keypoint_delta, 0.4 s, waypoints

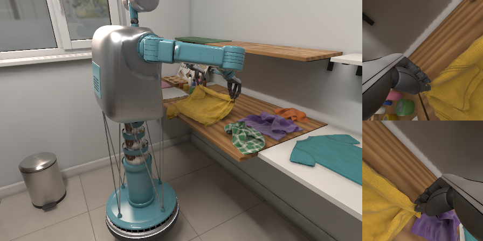R 289 417 1245, -1 100 -1, 87 1 50, 0, tips 15 39 125, 22 49 125, 4 50 125. L 117 418 1545, -1 100 -1, -89 -1 -45, 0, tips 15 -40 125, 22 -52 126, 6 -51 126. Base. Camera 1328, -1 41 91, 100 2 0

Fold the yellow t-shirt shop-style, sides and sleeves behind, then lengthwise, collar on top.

R531535518520501510520497510t506540478i496473485m501487493 L540534524498501498506501502t506459477i496526486m498514492 B499500500
